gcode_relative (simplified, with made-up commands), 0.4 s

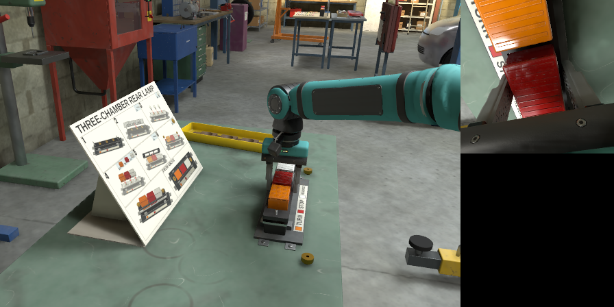R 288 -515 60, 0 0 -100, 92 -39 0, 57. Camera 604 386 546, -18 -90 -39, -98 18 3

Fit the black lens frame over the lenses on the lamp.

G91 G1 X-0.2 Y-0.5 Z-0.6 A0.0 B0.0 C0.0 S80.3
